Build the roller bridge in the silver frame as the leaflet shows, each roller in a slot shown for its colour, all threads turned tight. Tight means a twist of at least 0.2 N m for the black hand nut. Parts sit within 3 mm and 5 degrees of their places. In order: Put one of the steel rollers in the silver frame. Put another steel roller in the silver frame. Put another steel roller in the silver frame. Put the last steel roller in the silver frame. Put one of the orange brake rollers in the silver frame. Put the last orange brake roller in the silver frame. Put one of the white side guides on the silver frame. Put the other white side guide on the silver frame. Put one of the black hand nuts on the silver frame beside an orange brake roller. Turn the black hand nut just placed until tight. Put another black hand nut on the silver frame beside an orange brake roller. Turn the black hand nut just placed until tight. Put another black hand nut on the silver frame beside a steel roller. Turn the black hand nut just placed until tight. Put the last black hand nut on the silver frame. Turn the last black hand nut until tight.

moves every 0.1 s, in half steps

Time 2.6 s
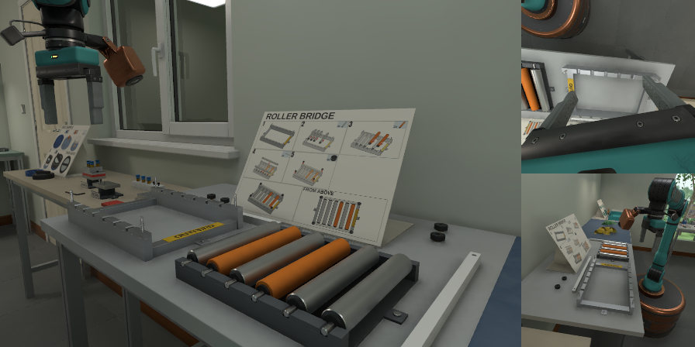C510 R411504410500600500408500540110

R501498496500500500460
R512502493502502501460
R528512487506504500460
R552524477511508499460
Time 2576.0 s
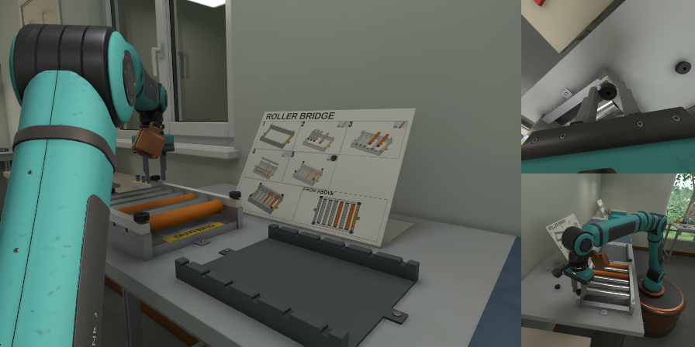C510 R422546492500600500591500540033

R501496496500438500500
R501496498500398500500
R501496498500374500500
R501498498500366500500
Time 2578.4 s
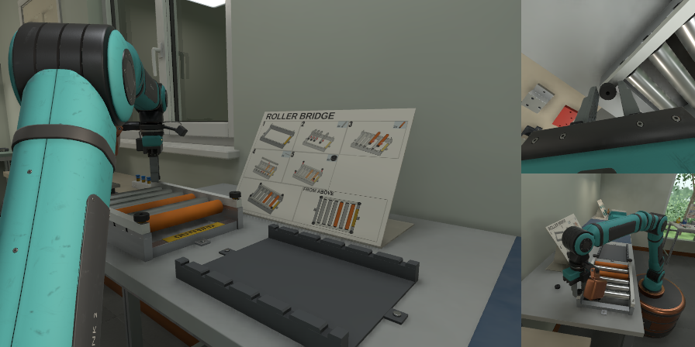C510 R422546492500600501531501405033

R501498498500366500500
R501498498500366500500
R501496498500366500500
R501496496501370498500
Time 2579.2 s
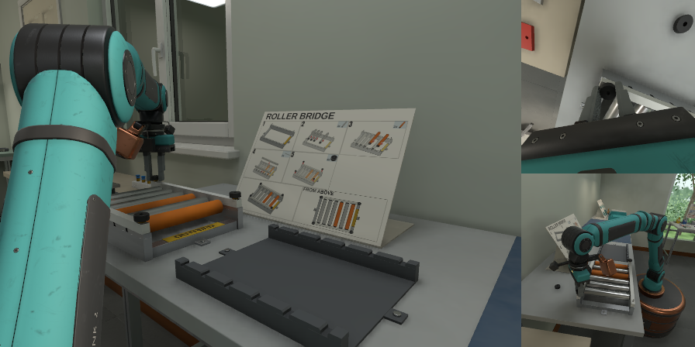C510 R422546492500600500599500489024

hold
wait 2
R501498498500546500500
R501498498500590500500
R501498498500624500500
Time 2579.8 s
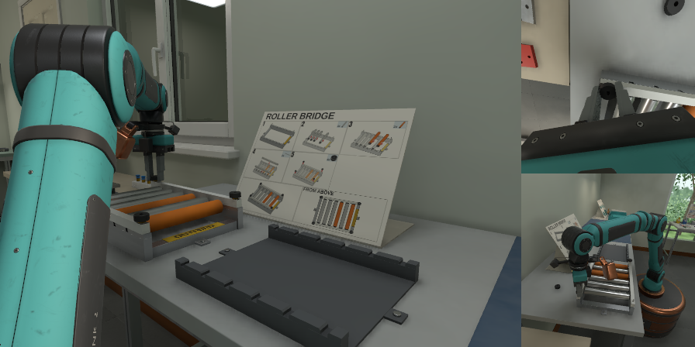C510 R422546492500600500591500459024

R501498498500632500500
R501498498500634500500
R501498498500634500500
R501498498500634500500
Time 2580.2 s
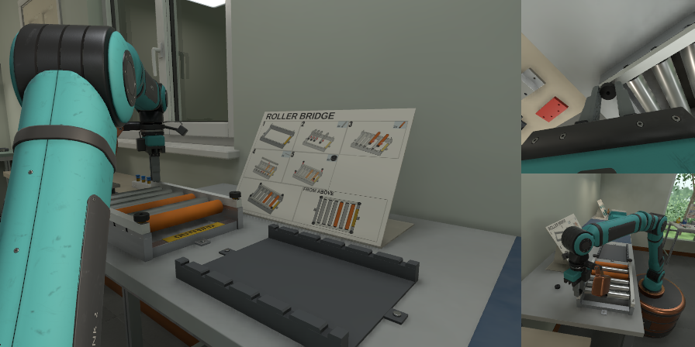C510 R422546493500600500534500406024

R501498496500634500500
R501498496500634500500
R501498496500634500500
R501498496500634500500
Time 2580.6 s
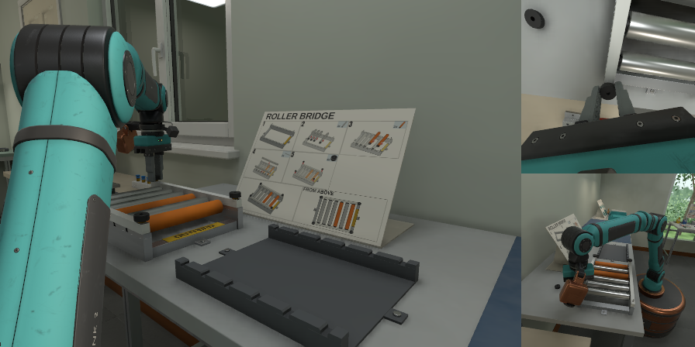C510 R422546493500600500456500410024

R501498496502634501500
R501498496500634500500
R501498496500634500500
R501498496500634500500
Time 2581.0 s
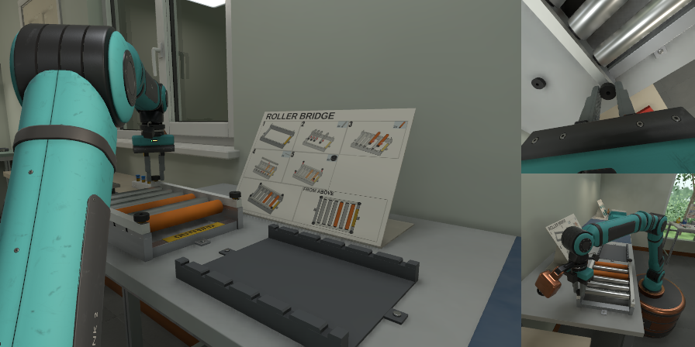C510 R422546493500600500405500470024

R501498496500634500500
R501498496500634500500
R501498496500634500500
R501498496500634500500
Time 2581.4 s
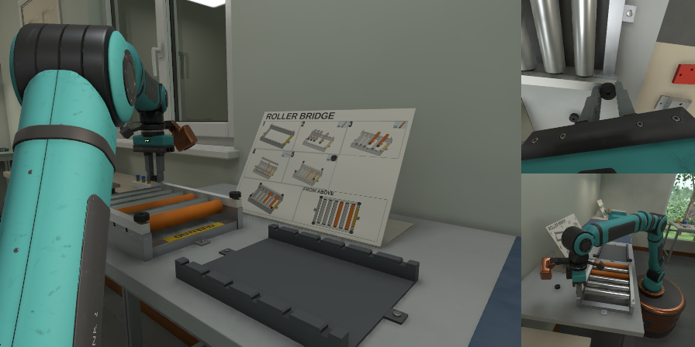C510 R422546493500600500412500548024

R501498496500634500500
R501498496500634500500
R501498496500634500500
R501498496500634500500
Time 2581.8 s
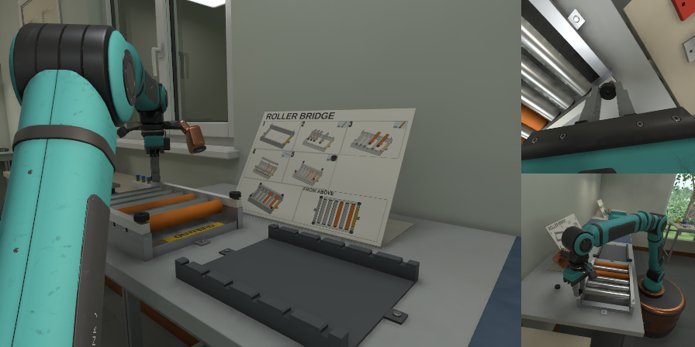C510 R422546493500600500474500597024

R501498496500634500500
R501498496500634500500
R501498498500634500500
R501498498500634500500
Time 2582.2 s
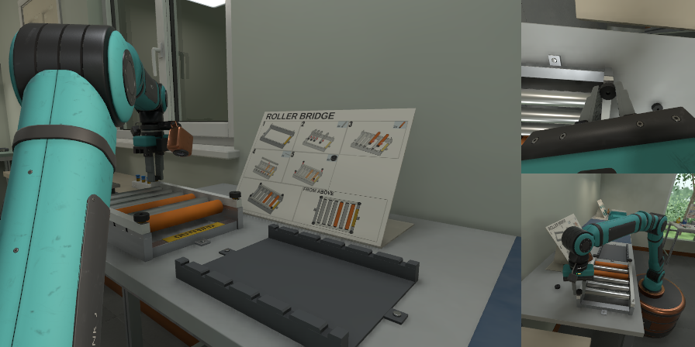C510 R422546492500600500551500586024

R501498498500636500500
R501496498500460500500
hold
hold
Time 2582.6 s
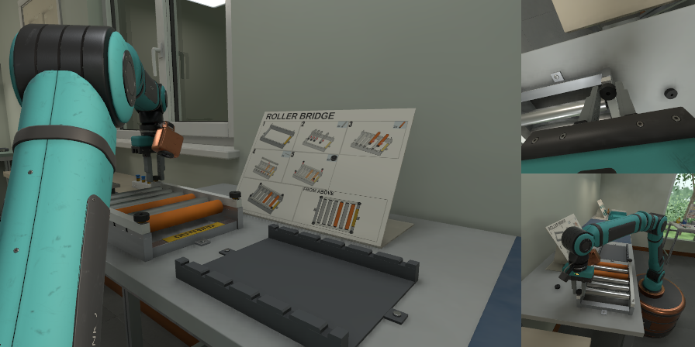C510 R422547493500600500559500581025

hold
hold
R503496497500502500500
R503496497500514500500
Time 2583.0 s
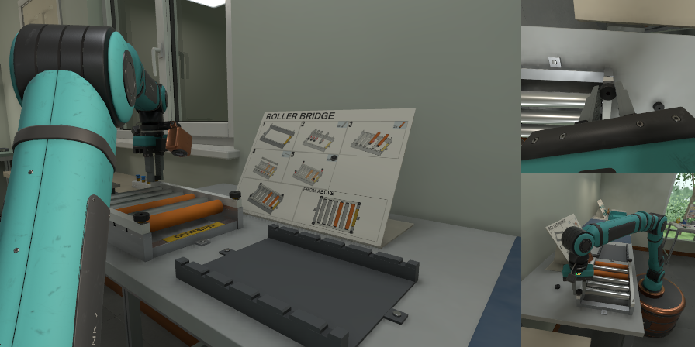C510 R422547493500600500545500589024

R503496497502522501500
R501496496502526501500
R501496498500526500500
R501496498500524500500
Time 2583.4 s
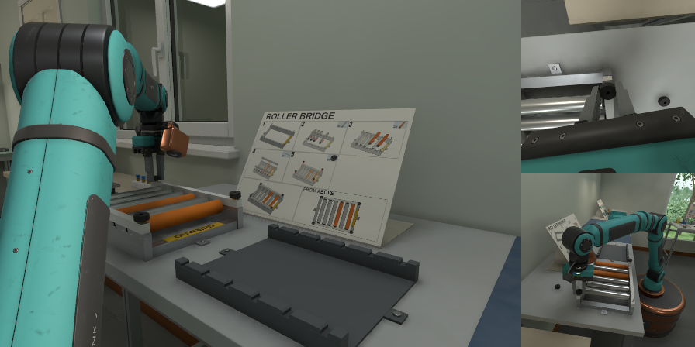C510 R422547492500600500557500582025

hold
hold
R501496498500504500500
hold
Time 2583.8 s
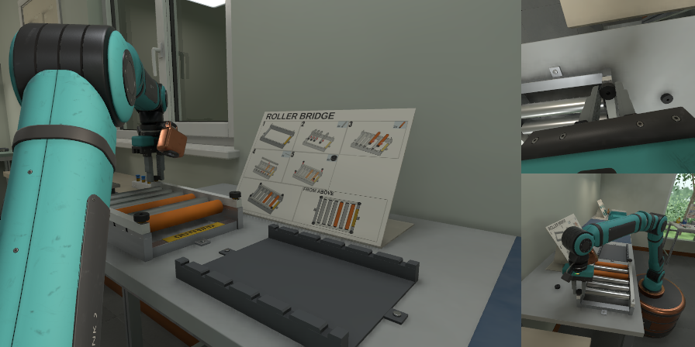C510 R422547492500600500561500579025

hold
R501496498500508500500
R501496498500516500500
R501496498502520501500
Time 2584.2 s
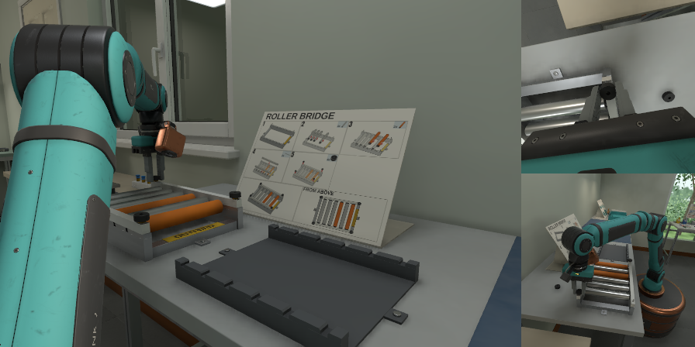C510 R422547493500600500565500576025

R501496498502520501500
R501496496502514501500
R501496496500508500500
hold
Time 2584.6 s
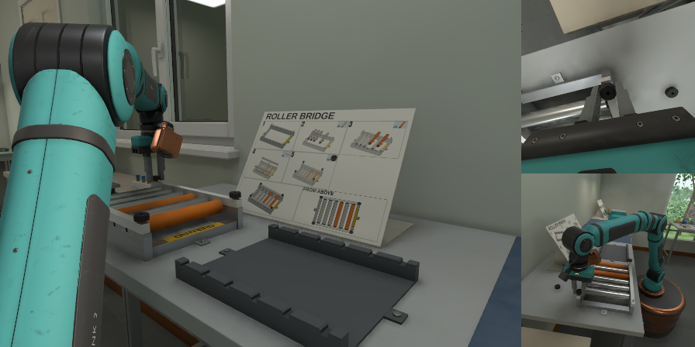C510 R422547493500600501570499571025

hold
R501496498500508500500
R501496498500516500500
R501496498500520500500
R501496496500520500500
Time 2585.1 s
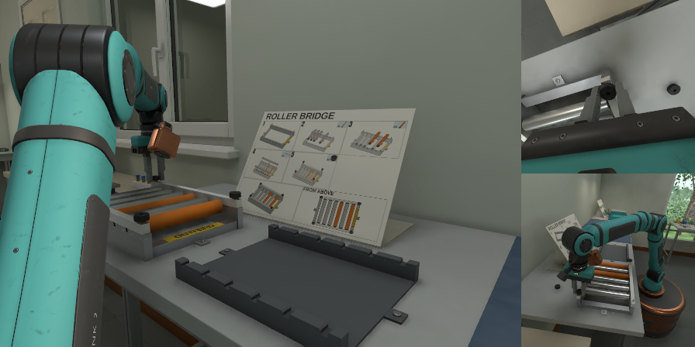C510 R422547493500600500575499566025

R503496497500514500500
hold
hold
hold
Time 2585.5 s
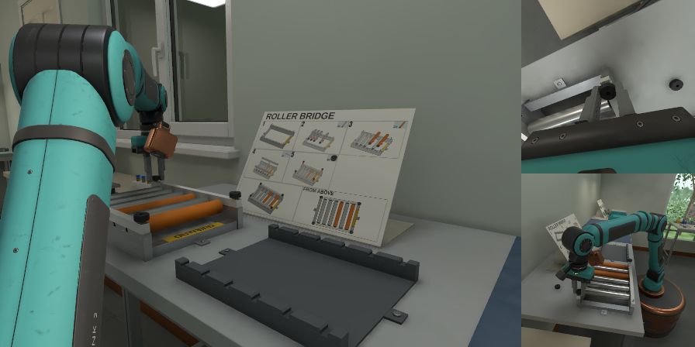C510 R422547493500600500579500562025

R501496498500502500510
R501496498500502500508
hold
hold
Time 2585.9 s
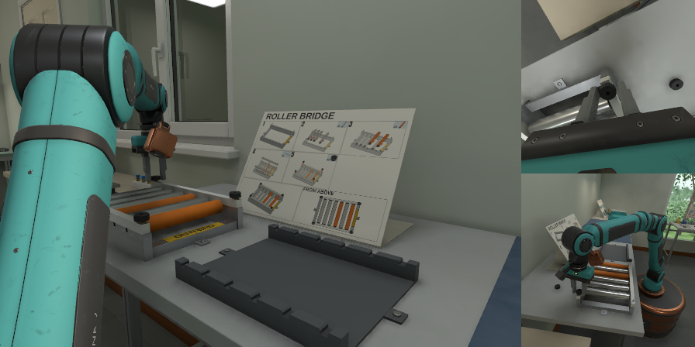C510 R422546493500600500579500561033

R501498496500476500500
R501498496500432500500
R501496496500392500500
R501496498500372500500
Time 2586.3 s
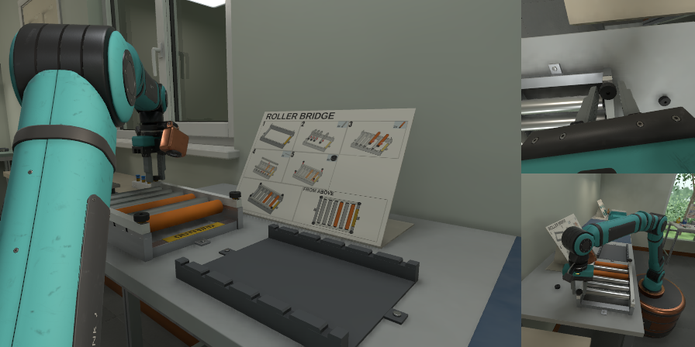C510 R422546492500600500548500588033

R501496498500366500500
R501496498500366500500
R501496498500366500500
R501496496502366501500
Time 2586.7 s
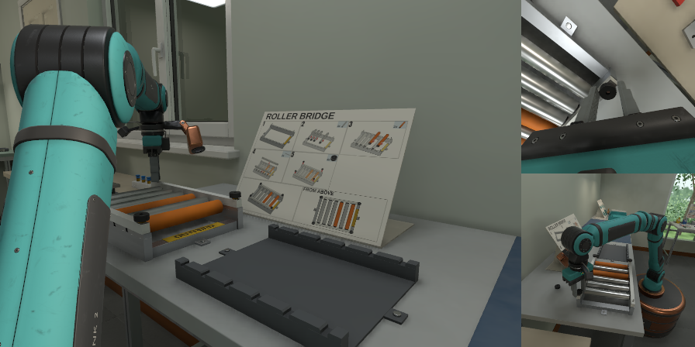C510 R422546493500600500470500595033

R501496496502366501500
R501496496502366501500
R501496498500366500500
R501498498500366500500
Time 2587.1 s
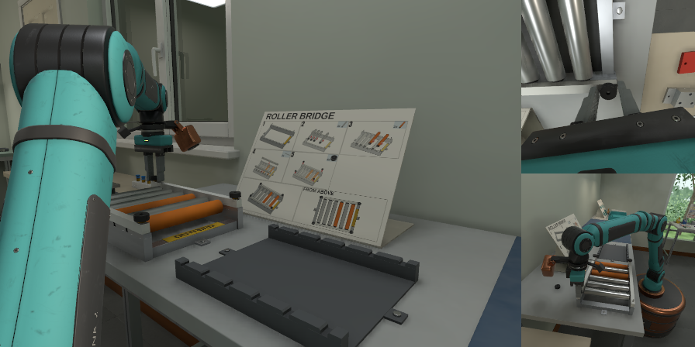C510 R422546493500600500410500544033

R501496498500366500500
R501496496502366501500
R501496496502366501500
R503496497500366500500
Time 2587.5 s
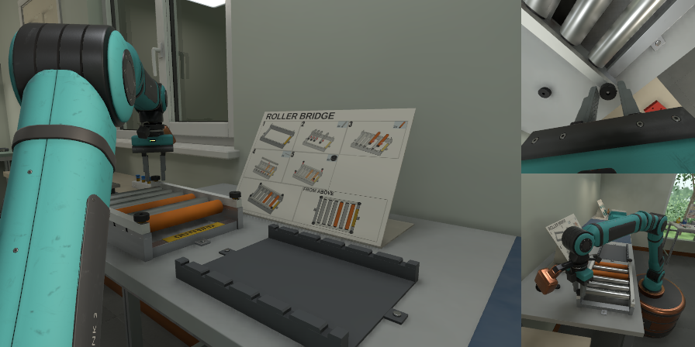C510 R422546492500600500406500466033

R502496499500366500500
R501496498500366500500
R501496498500366500500
R501496498500366500500
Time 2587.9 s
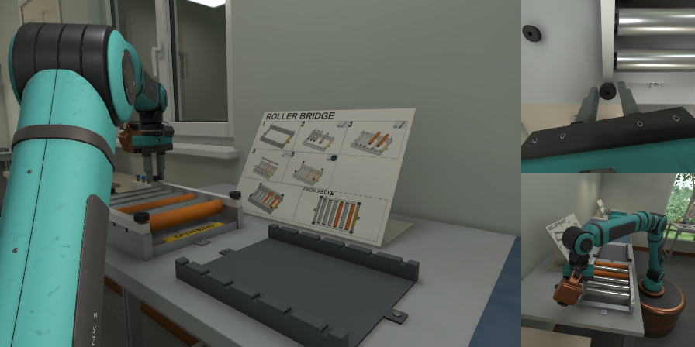C510 R422546492501600500460501408033

R501496498500366500500
R501496498500366500500
R501496498498366499500
R501496498498366499500
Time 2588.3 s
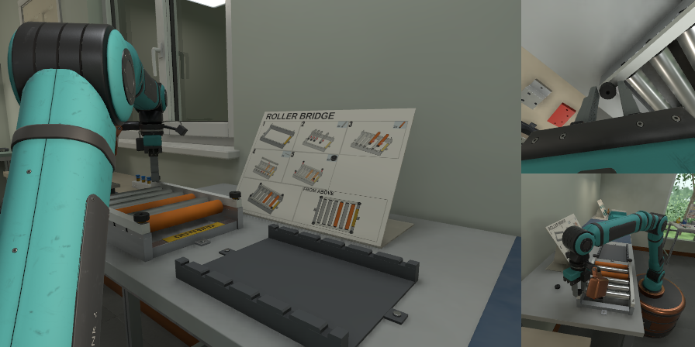C510 R422546492501600501538500408033

R502498499498366499500
R503498497500366500500
R501496496500366500500
R501496498500378500500
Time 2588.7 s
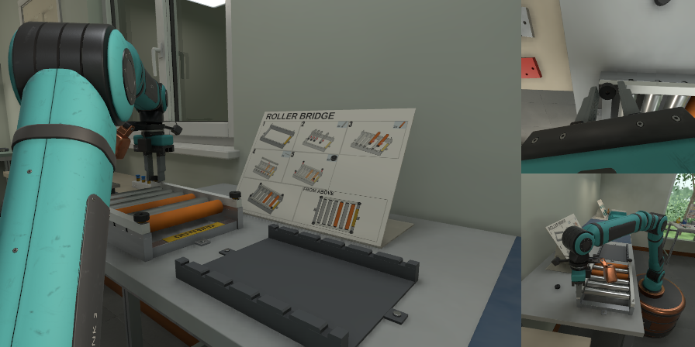C510 R422546492500600501593500463033

R501496498498418499500
R501498498498462499467
hold
hold
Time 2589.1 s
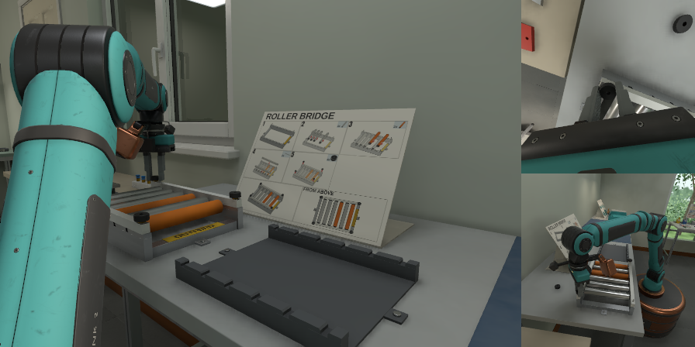C510 R422546493500600500599500489025

hold
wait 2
R501496496500544500500
R501496496500590500500
R501496498500626500500
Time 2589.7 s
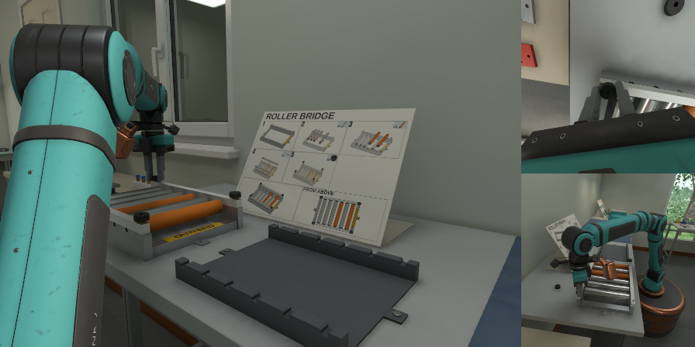C510 R422546492500600500591500459025

R502496499502634501500
R502496499502634501500
R501496496502634501500
R501498496500622500500
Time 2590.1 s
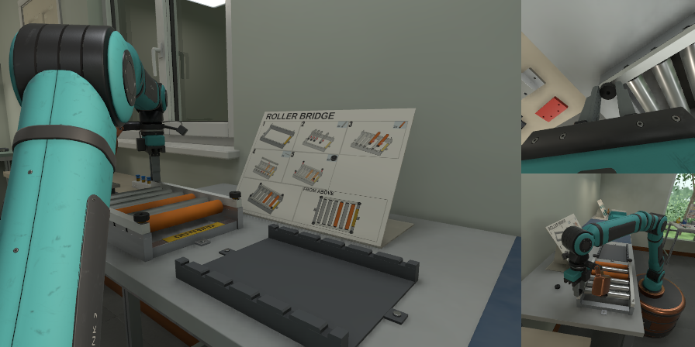C510 R422546493500600500535500406026

R501498496500594500500
R501498498500568500500
R501496498502552501500
R501496498502546501500
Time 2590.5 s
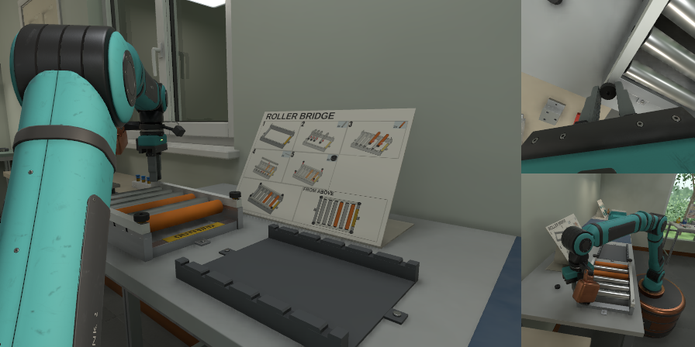C510 R422546493500600500493500400025

R501496498502546501500
R501496498500546500500
R501496498500546500500
R501496498500546500500
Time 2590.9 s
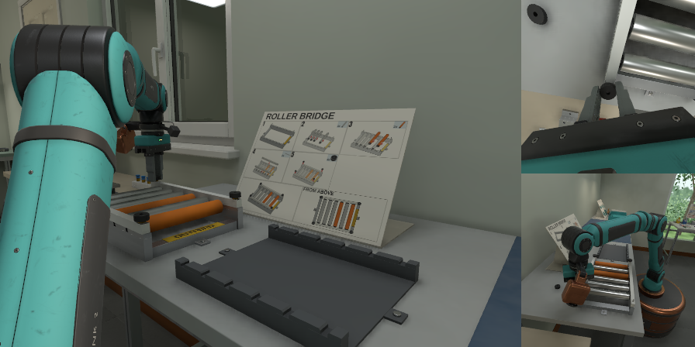C510 R422546493500600500467500406025

R501498498502546501500
R501498498502546501500
R503498497502546501500
R503498497500546500500
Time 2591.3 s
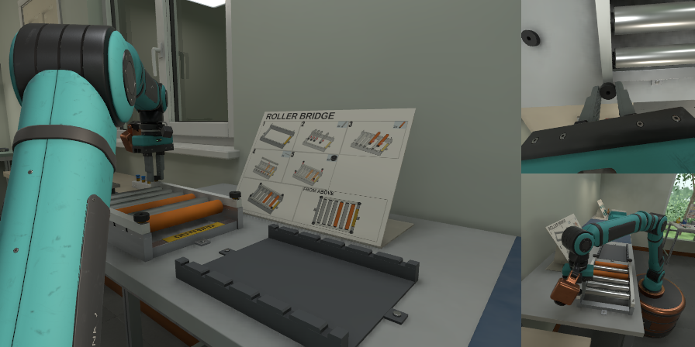C510 R422546493500600500443500418025

R501498496500560500500
R501498498500588500500
R501496498500606500500
R501496498500594500500
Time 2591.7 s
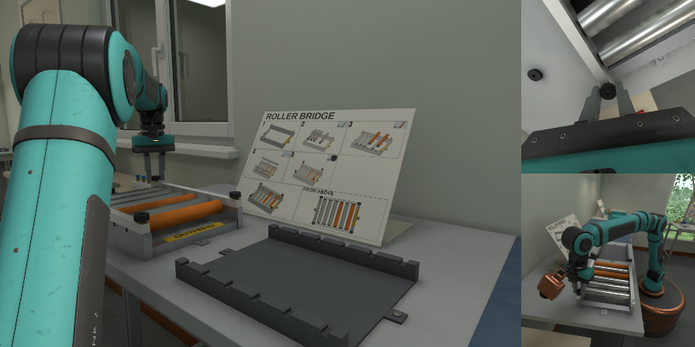C510 R422546492500600500410500456025

R501496498500572500500
R501496498501554498500
R501496498501548498500
R501496496502546501500
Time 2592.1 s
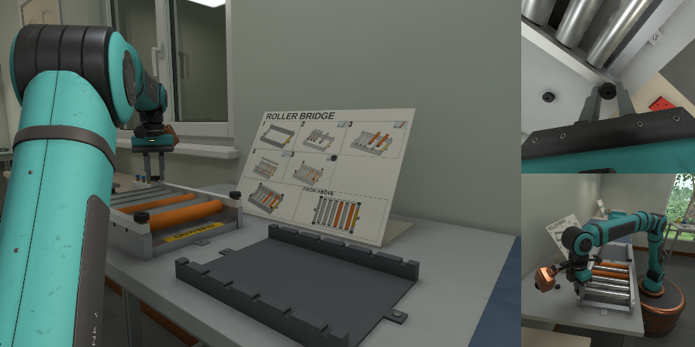C510 R422546493500600500401500488025

R501496496502546501500
R501496496502566501500
R501498498500596500500
R502498499500622500500
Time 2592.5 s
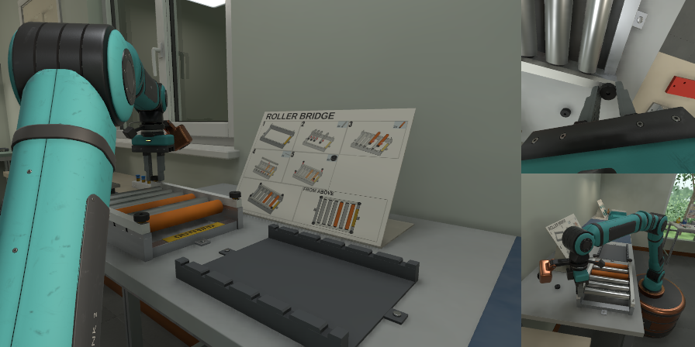C510 R422546492500600501405500531026

R502498499500632500500
R502498499500624500500
R501496498500596500500
R501496498500570500500
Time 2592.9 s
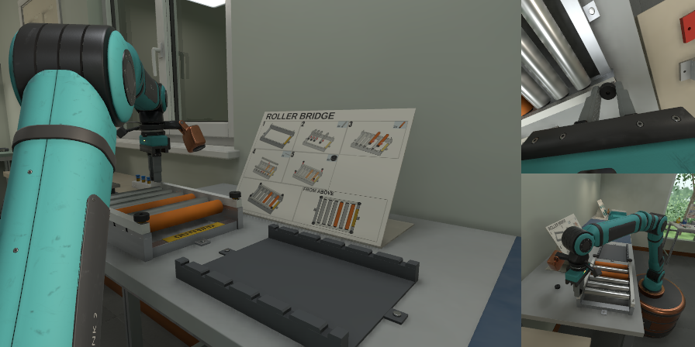C510 R422546493500600500446500584025

R501496496500552500500
R501496496500546500500
R501496498500546500500
R502496499500546500500
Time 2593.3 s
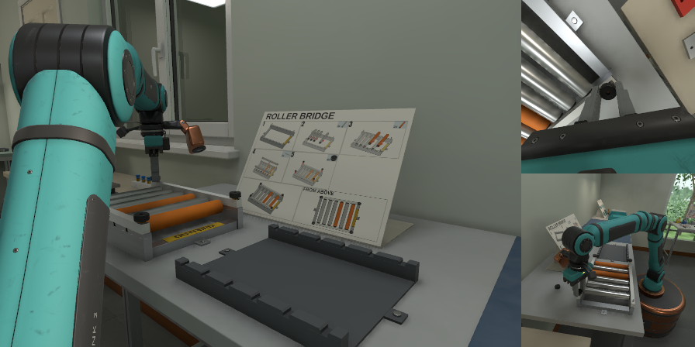C510 R422546493500600500471500596025

R501496498500546500500
R501496496500546500500
R501496496500546500500
R501498498500546500500
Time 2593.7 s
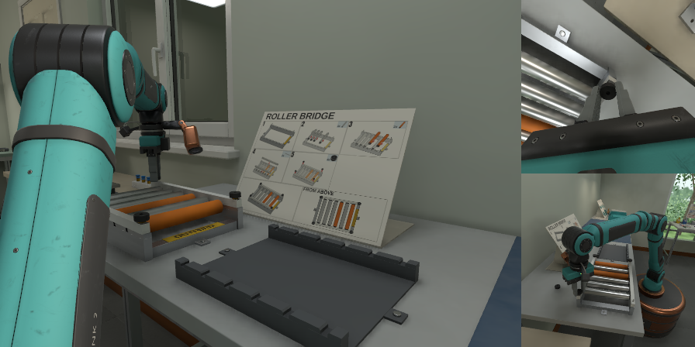C510 R422546493501600500498500600025

R501498498500546500500
R501498498500546500500
R501498498502558501500
R501498498501586502500
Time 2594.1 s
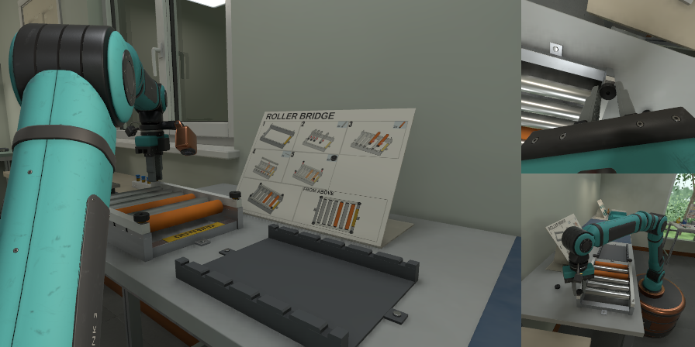C510 R422546493501600500528499596026

R501498496501606502500
R503496497499596502500
R501496496500572500500
R501496498500554500500
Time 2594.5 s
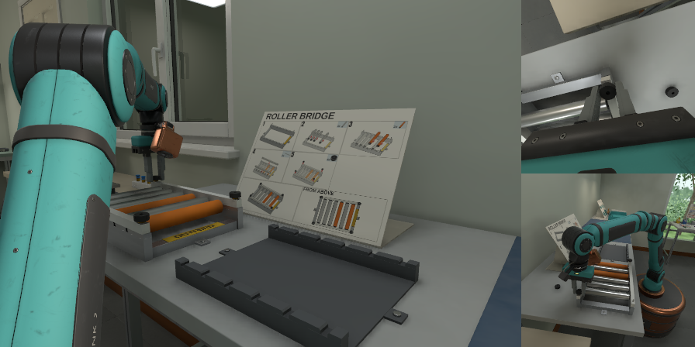C510 R422547492500600500573499568026

R501496498500548500500
R501496498500546500500
R501496498500546500500
R501496498500536500500
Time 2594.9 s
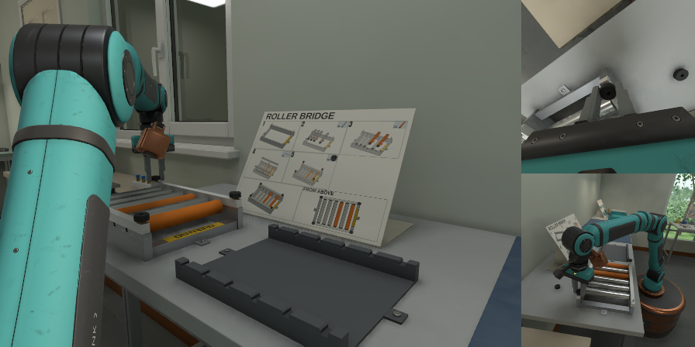C510 R422546493501600500589499546025

R501496496500522500500
hold
hold
hold
R501496496500500500500
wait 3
R501496498
hold
hold
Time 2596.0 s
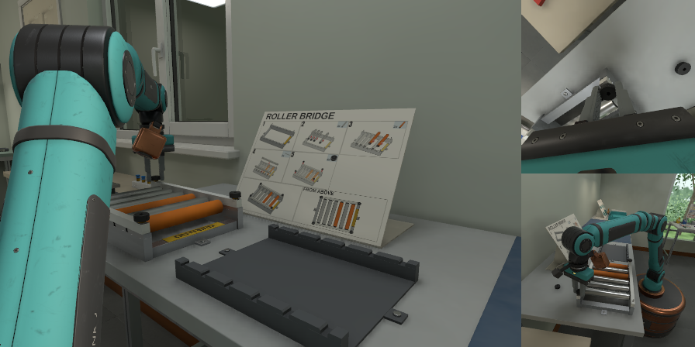C510 R422546493501600500591499541024

hold
R501496498500500500510
R501496498500500500508
hold
hold
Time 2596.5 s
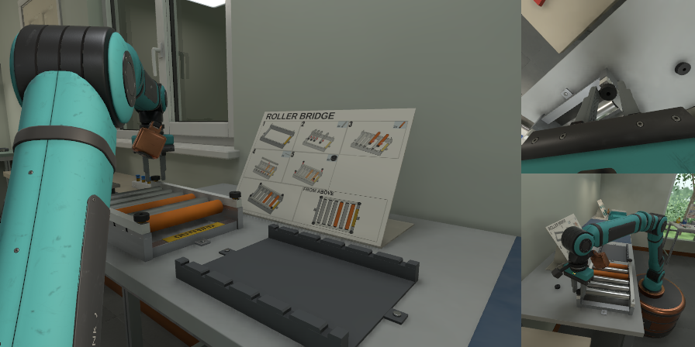C510 R422546493501600500591499541032

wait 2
R503476497
R504456495500500500505
R505440495500494500500
R507438496500488500500
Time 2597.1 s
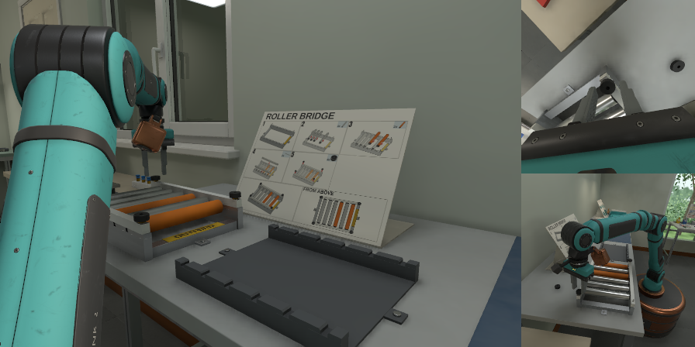C510 R422541492501600500591499541037

R511448497498478499500
R515460498499470498500
R519470497497462497500
R521472498497458495500
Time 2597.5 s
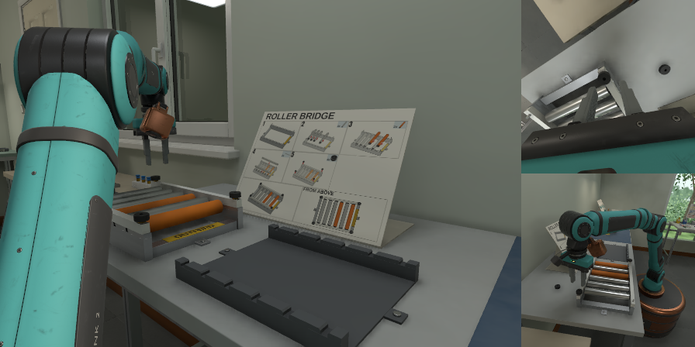C510 R424534493502600499583499555037

R523470498497456495500
R523470498497454495500
R523472498497454495500
R523476498497454495500
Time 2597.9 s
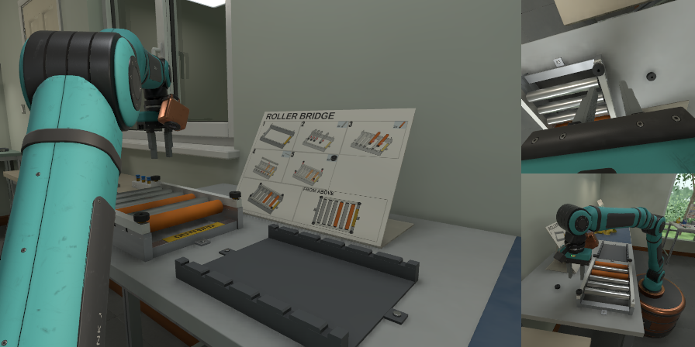C510 R428529493505600498565499576037

R523480498497454495500
R525482501499454496500
R525486501499454496500
R525490501500454494500
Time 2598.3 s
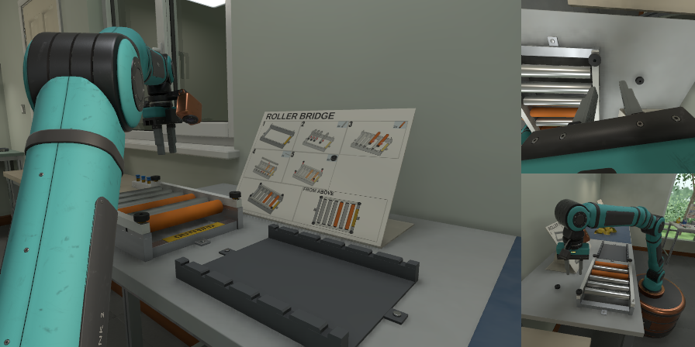C510 R432527493508600498542498591037

R525492501502454494500
R522496502502454494500
R524500502504454495500
R524504502504454493500
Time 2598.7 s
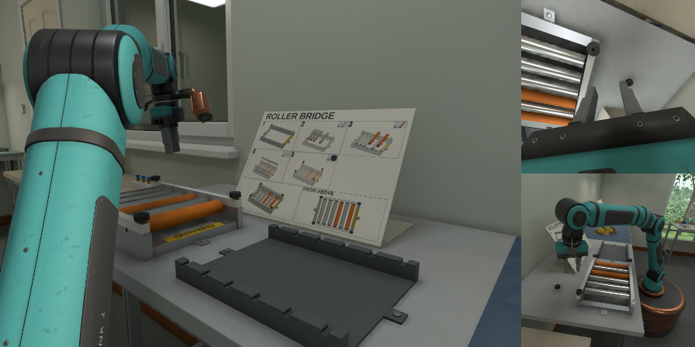C510 R436526494511599501515497599037

R526508505504454493500
R524510504504454495500
R523514506505454495500
R524514504505456495500
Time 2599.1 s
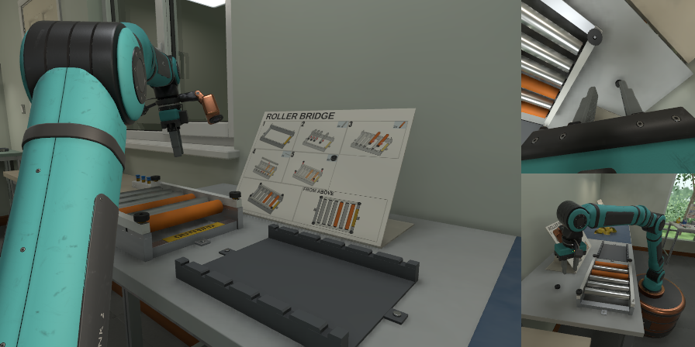C510 R440529495513599507487495599037

R524514502506456493500
R524512504506454493500
R524514504506454493500
R524514504505454495500
